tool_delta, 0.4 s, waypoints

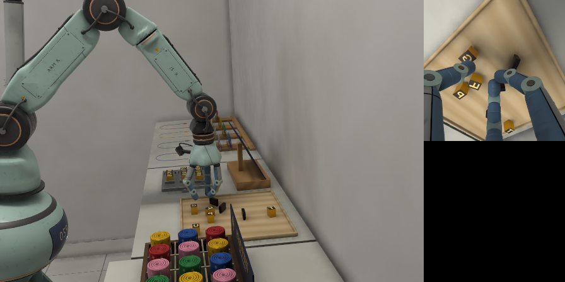R -42 468 1203, 0 100 1, 90 -1 43, 21, tips 0 -38 147, 8 4 147, -7 4 146. Base. Camera 1326, -2 25 97, 100 6 0

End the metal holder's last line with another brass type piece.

R456498507501499494499t500499500i499500500m501500500 B500500500
